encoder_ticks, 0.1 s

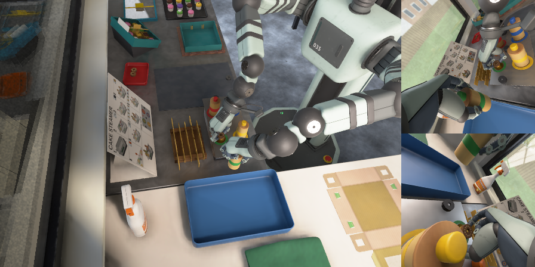R joints 109 3 59 82 51 12 -19, 580 15 93, -1 -1 -100, 99 17 -1, 12, tips 15 21 91, 15 54 93, 6 37 55, -8 34 50. L joints 119 26 47 65 27 -43 -86, 631 154 201, 0 0 -100, -47 88 0, 28, tips 13 -18 104, 20 -60 105, 5 -59 105, -9 -36 47. Torso joints 568. Base. Camera 968 436 929, -33 -46 -82, -84 54 4
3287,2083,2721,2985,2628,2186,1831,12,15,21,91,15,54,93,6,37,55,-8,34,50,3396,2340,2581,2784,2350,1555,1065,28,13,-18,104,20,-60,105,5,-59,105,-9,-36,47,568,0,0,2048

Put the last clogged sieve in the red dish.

3296,2084,2726,2993,2635,2191,1843,0,15,35,85,18,39,84,6,37,54,-8,34,48,3399,2342,2582,2789,2351,1558,1065,14,16,-45,95,18,-45,101,5,-47,101,-9,-36,48,569,0,0,2048
